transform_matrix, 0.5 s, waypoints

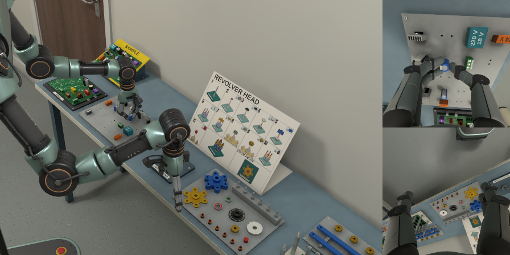R 510 -358 243, 0 0 -100, 0 100 0, 126, tips 0 -75 146, 12 74 147, -12 74 147. L 510 258 37, 4 2 -100, -91 -42 -4, 8, tips 0 13 145, 12 -12 147, -12 -13 146. Base. Camera 229 -1244 1245, 27 72 -64, 95 -30 6
right matrix: -1.000 0.000 -0.003 0.510 0.000 1.000 0.001 -0.358 0.003 0.001 -1.000 0.243; gripper: 0.126; thumb: 0.000 -0.075 0.146; index: 0.012 0.074 0.147; middle: -0.012 0.074 0.147
left matrix: 0.421 -0.906 0.039 0.510 -0.907 -0.421 0.020 0.258 -0.002 -0.044 -0.999 0.037; gripper: 0.008; thumb: 0.000 0.013 0.145; index: 0.012 -0.012 0.147; middle: -0.012 -0.013 0.146
base: 0.000 0.000 0.000

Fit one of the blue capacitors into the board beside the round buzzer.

right matrix: -1.000 0.000 -0.001 0.509 0.000 1.000 0.001 -0.358 0.001 0.001 -1.000 0.243
left matrix: -0.009 -0.999 0.036 0.463 -1.000 0.009 0.001 0.338 -0.002 -0.036 -0.999 0.078; gripper: 0.000; thumb: 0.000 0.005 0.142; index: 0.012 -0.006 0.144; middle: -0.012 -0.006 0.144
base: 0.000 0.000 -0.001
